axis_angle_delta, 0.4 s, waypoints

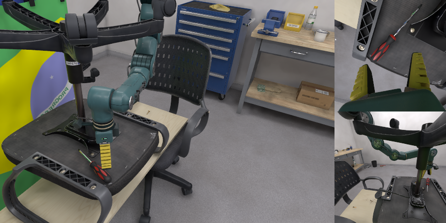R 96 -473 813, 0 0 -100, -63 77 0, 92. Base. Camera 529 -955 1425, -34 76 -55, 89 45 7

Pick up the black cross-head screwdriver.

position: -0.3 -0.5 0.1; rotation: 0.00 0.00 -1.00 46.1
base: 0.0 0.0 0.0
